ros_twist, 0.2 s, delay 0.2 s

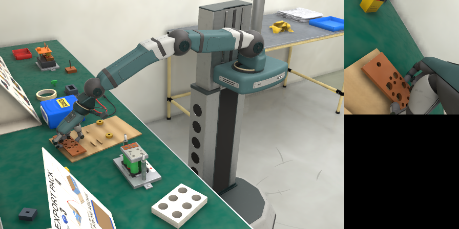R -97 -774 11, -18 -1 -98, 3 -100 1, 31, tips 15 15 111, 15 79 111, 7 44 67. Base. Camera 1048 -1199 776, -69 55 -48, 62 79 1

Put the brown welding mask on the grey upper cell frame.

twist: {linear: {x: 0.001, y: -0.002, z: 0.048}, angular: {x: 0.00, y: 0.00, z: 0.00}}
gripper: {position: 0.016}
thumb: {thumb_x: 0.000, thumb_y: 0.000, thumb_z: 0.000}
index: {index_x: 0.000, index_y: 0.000, index_z: 0.000}
middle: {middle_x: 0.000, middle_y: 0.005, middle_z: -0.007}
cmd_vel: {linear: {x: 0.000, y: 0.000}, angular: {z: 0.00}}
